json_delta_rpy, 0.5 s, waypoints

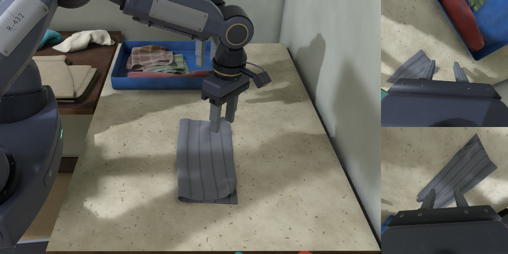R 553 2 98, -5 -1 -100, -74 -67 4, 46. L 551 232 142, -5 -4 -100, 76 65 -6, 46. Base. Camera 399 -711 611, 9 80 -59, 99 -11 0

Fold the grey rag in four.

{"right": {"position": {"x": -19.7, "y": 102.0, "z": -40.7}, "rotation": {"roll": -2.5, "pitch": -2.0, "yaw": 31.9}}, "left": {"position": {"x": -30.6, "y": 73.2, "z": 17.4}, "rotation": {"roll": -2.7, "pitch": -2.1, "yaw": 33.2}}}
